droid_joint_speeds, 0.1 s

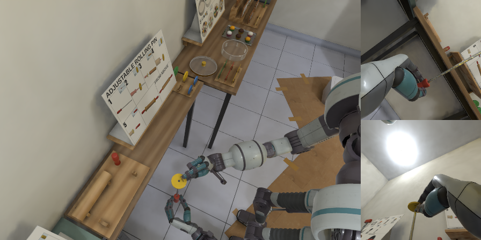R joints 22 17 -38 100 -2 48 28, 518 124 900, 51 85 12, 2 -15 99, 0, tips 22 49 153, 25 70 155, 9 56 79. L joints 7 30 -28 91 39 30 74, 528 159 647, 57 -82 2, -82 -57 1, 18, tips 22 -38 153, 29 -74 155, 6 -77 154. Torso joints 469. Base. Camera 447 449 1804, 19 -52 -83, -91 -42 6

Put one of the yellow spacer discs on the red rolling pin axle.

[0.01, 0.02, -0.01, -0.03, -0.01, 0.01, -0.01, 1.00, 0.000, 0.000, 0.000, 0.000, 0.000, 0.000, 0.000, 0.000, 0.000, 0.00, 0.00, 0.00, 0.00, 0.00, 0.00, 0.00, 0.97, 0.000, 0.000, 0.000, 0.000, 0.000, 0.000, 0.000, 0.000, 0.000, 0.000, 0.000, 0.000, 0.00]
